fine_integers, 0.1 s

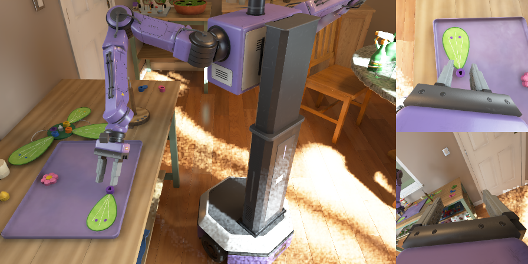R 303 -361 993, 72 69 -7, 64 -71 -29, 94. L 31 674 841, -35 52 -78, 84 54 -1, 39. Base. Camera -678 894 1507, 62 -52 -58, -65 -76 -1
30289,-36094,99292,-18513,-4384,-15335,9400,3130,67358,84145,-12030,-22029,-4156,3941,0,0,0

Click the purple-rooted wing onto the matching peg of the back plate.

30288,-36097,99291,-18511,-4384,-15338,9400,3184,67331,83719,-12098,-22045,-4168,3941,-3,-1,3
